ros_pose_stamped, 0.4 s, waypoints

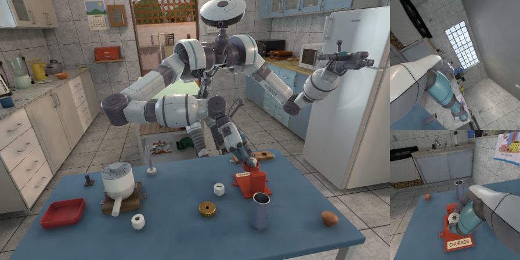R 682 -252 913, 40 44 -80, 73 -69 -1, 19, tips 23 30 153, 23 84 155, 9 56 79. L 738 104 1262, 1 -99 17, -100 -2 -8, 119, tips 21 13 152, 30 -130 154, 6 -130 154. Camera 1193 -757 1388, -80 42 -44, 49 87 -5
right_pose: {position: {x: 0.6817, y: -0.2517, z: 0.9134}, orientation: {x: -0.872, y: -0.374, z: -0.287, w: 0.131}}
right_gripper: {position: 0.0194}
right_thumb: {thumb_x: 0.0226, thumb_y: 0.0300, thumb_z: 0.1533}
right_index: {index_x: 0.0230, index_y: 0.0835, index_z: 0.1547}
right_middle: {middle_x: 0.0089, middle_y: 0.0562, middle_z: 0.0788}
left_pose: {position: {x: 0.7376, y: 0.1043, z: 1.2622}, orientation: {x: 0.440, y: -0.473, z: 0.563, w: 0.516}}
left_gripper: {position: 0.1190}
left_thumb: {thumb_x: 0.0214, thumb_y: 0.0135, thumb_z: 0.1519}
left_index: {index_x: 0.0299, index_y: -0.1296, index_z: 0.1536}
left_middle: {middle_x: 0.0058, middle_y: -0.1301, middle_z: 0.1545}

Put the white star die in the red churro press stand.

right_pose: {position: {x: 0.6819, y: -0.2517, z: 0.9127}, orientation: {x: -0.872, y: -0.374, z: -0.287, w: 0.131}}
right_gripper: {position: 0.0210}
right_thumb: {thumb_x: 0.0227, thumb_y: 0.0289, thumb_z: 0.1533}
right_index: {index_x: 0.0230, index_y: 0.0846, index_z: 0.1547}
right_middle: {middle_x: 0.0090, middle_y: 0.0563, middle_z: 0.0788}
left_pose: {position: {x: 0.7378, y: 0.1042, z: 1.2620}, orientation: {x: 0.440, y: -0.473, z: 0.563, w: 0.516}}
